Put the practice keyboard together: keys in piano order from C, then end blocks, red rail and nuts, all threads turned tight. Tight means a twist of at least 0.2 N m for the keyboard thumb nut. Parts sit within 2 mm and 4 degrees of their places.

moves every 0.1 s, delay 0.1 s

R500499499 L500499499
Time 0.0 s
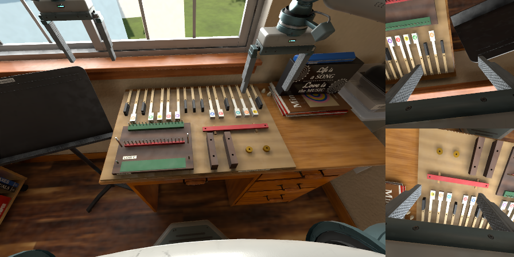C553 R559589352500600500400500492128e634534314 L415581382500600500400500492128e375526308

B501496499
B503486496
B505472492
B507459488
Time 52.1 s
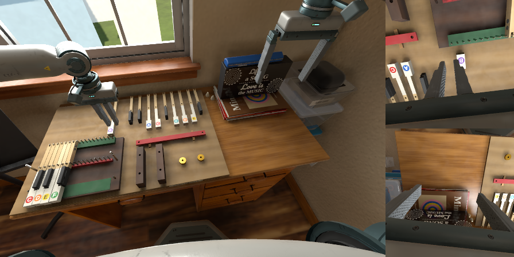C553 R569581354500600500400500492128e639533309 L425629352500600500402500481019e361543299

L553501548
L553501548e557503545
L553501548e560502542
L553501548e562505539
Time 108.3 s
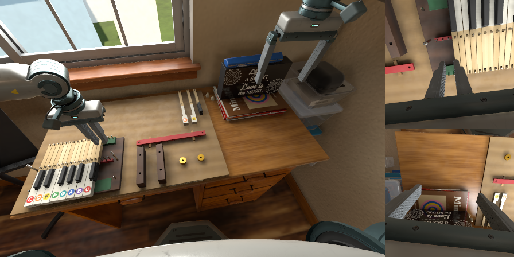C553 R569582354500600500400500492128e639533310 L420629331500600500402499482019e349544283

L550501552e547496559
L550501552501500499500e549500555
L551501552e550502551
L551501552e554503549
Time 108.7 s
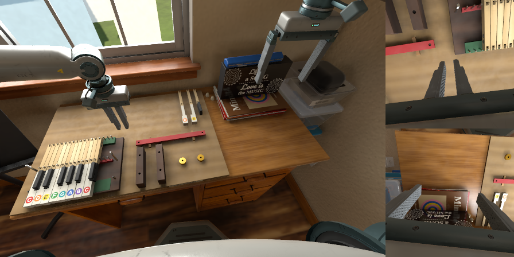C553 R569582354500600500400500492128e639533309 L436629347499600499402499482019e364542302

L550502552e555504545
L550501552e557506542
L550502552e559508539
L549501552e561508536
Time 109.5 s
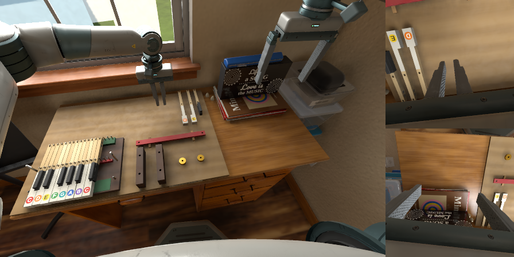C553 R569582354500600500400500492128e639533309 L467631380500600499402500482019e401546328

L545504548
L539506542
L528512531
L516518519
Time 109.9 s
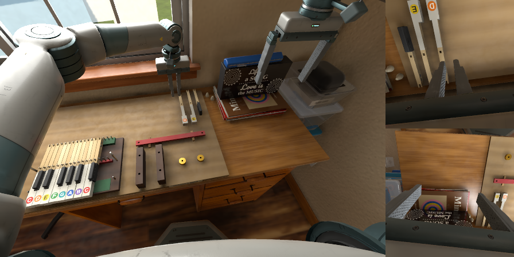C553 R569582354500600500400500492128e638533309 L483632397500600499402500482019e424551335

L506516509
hold
hold
hold
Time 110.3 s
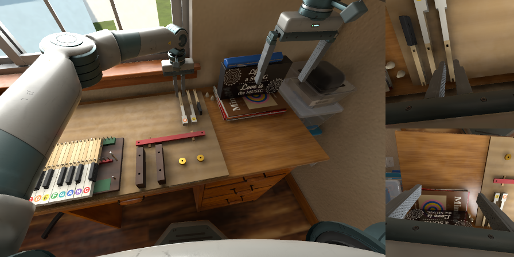C553 R569582354500600500400500492128e638533309 L486637401500600500402500482019e432555336

hold
L499504499
L498509498500499500500
L498514498
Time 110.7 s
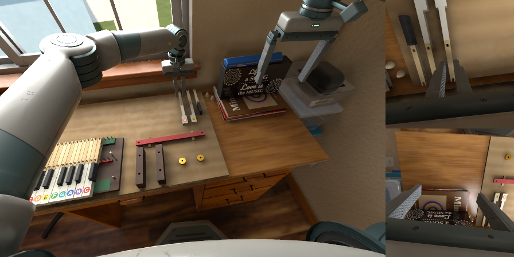C553 R569582354500600500400500492128e638533309 L486638401500600500402500482019e432555336

L498515498
L499511499
hold
hold
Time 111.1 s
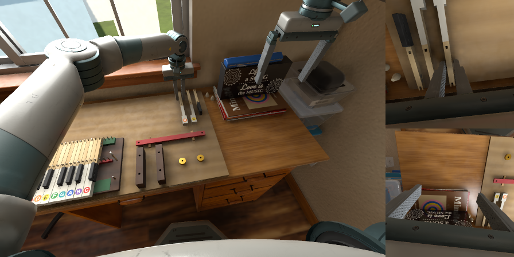C553 R569582354500600500400500492128e638533309 L486643401500600500402500481019e433558336

L500499498501500500490
hold
hold
L499499499500500500500
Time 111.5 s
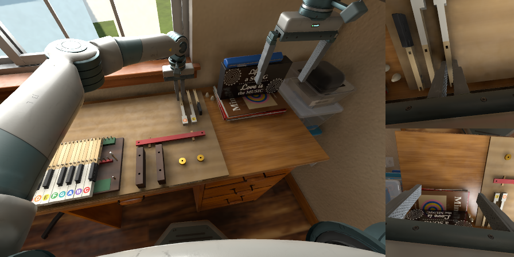C553 R569582354500600500400500492128e638533309 L486643401500600500402500481012e433558336

L499497499500500500496
L499489499
L498477498
L493463492
L486453484
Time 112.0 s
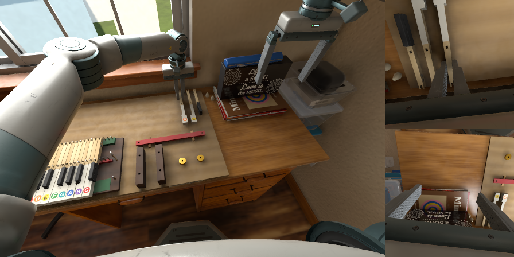C553 R569582354500600500400500492128e638533309 L486640401500600500402500481012e432557336

L475456471
L465465460e445472488
L457476452e437476483
L453481448e436479479
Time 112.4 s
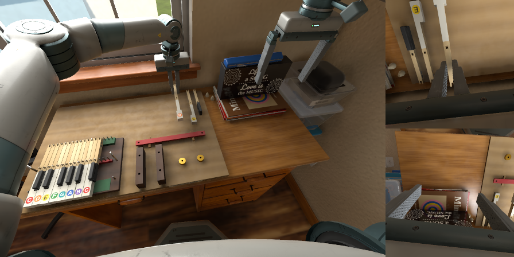C553 R569582354500600500400500492128e638533309 L480627394500600501402500481012e419547334

L452485446
L453488446
L452492445
L452496445
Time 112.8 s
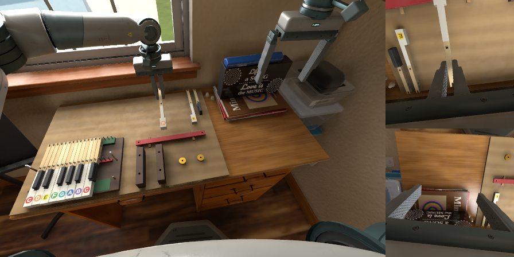C553 R569582354500600500400500492128e639533309 L467622380500600502402500481012e398540326

L451498445
L451500445e447497463
L451500445
L452500445
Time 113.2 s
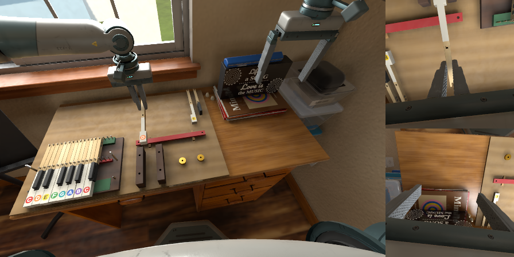C553 R569581354500600500400500492128e639533309 L450620360500600501402500481012e379538315

L452500445
L452501445
L452500446
L453500447e458506446
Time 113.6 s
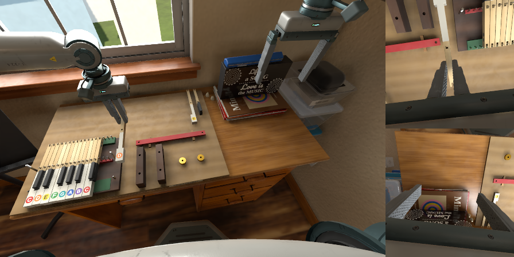C553 R569582354500600500400500492128e639533309 L435620343500600501402500481012e362539300

L459503453e464508450
L466508460e473507458
L478515473e482512473
L487519485e490511486
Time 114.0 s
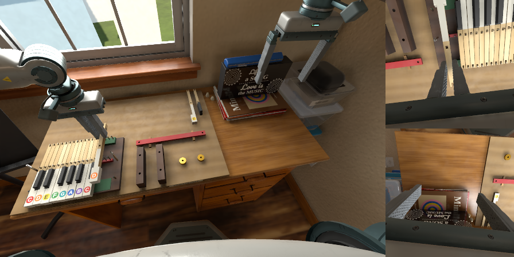C553 R569582354500600500400500492128e639533309 L421622328500600501402500481012e350541283

L495515493
hold
hold
hold
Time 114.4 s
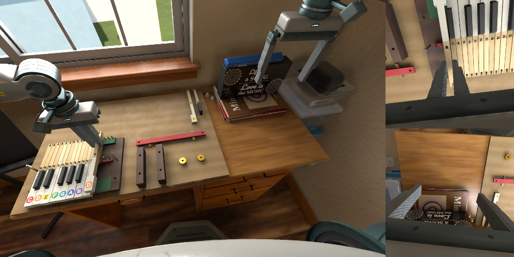C553 R569582354500600500400500492128e639533309 L418627324500600500402500481012e347544279

hold
hold
L500501500
L500504500
L500508500
